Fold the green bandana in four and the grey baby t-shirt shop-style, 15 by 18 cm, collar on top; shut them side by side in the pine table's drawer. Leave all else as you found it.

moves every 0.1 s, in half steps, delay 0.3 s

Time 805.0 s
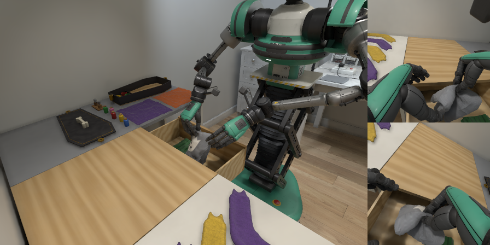C530 R507627440521597493418514444000t514536626i520550626m504551625r488547621l472549609e524583543 L526623429440570538561509579085t515503624i521403625m504404625r488402622l472404606e636558389

L482518513
L480516515
L480514515
L480514515
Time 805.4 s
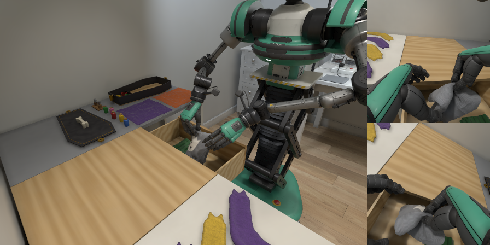C530 R507627440521597493418514444000t514536626i520550626m504551625r488547621l472549609e524584543 L523627431440570538561509579085t515503624i521403625m504404625r488402622l472404606e632561390

L482512516
L485510513e479504510
L489508512
L493504507t500496500i500504500m500503500r500502500l500503501
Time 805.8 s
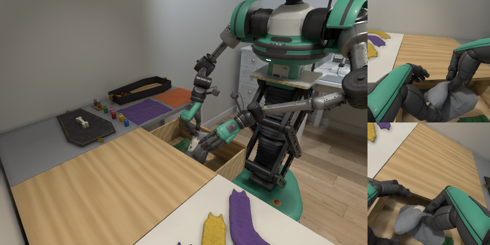C530 R507627440521597493418514444000t514536626i520550626m504551625r488547621l472549609e524584543 L518630434440570538561509579085t515503624i521403625m504404625r488402622l472404606e628564393

R500500500 L496502504500502500500t500494500i500506500m500505500r500504500l500505502
L499500499t500494500i500506500m500507500r500507500l500505502
Lt500494500i500506500r500510500l500503501
L500498497t500494500i500506500m500507500r500506500l500504500
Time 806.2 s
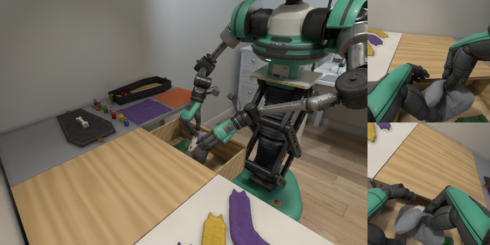C530 R507627440521597493418514444000t514536626i520550626m504551625r488547621l472549609e524584543 L516631436440570538561509579080t515501624i521406625m504405625r488403622l473407608e625565395

L500498497500502500500t500495500i500506500r500505500
Lt500493500i501506500m500507500r500507500l500504500
L501500499t500495500i501506500m500505500r500505500l500505500
L501500499t500493500i500506500m500507500r500506500l500505500
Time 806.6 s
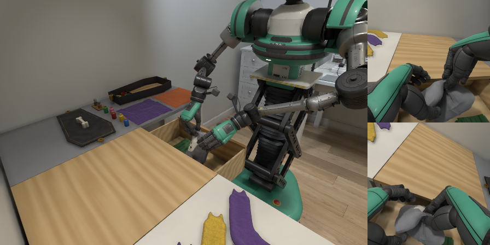C530 R507627440521597493418514444000t514536626i520550626m504551625r488547621l472549609e524584543 L516631435441570539562509578065t515493624i520414625m504413625r488413622l473414609e625565395

L500498497500502500500t500496500i500505500r500505500l500504500
L500498497t500494500i500507500m500507500r500507500l500504500
Lt500490500i500505500l500504500
L501500499500502500500t500489500i500506500m500507500r500507500l500506500
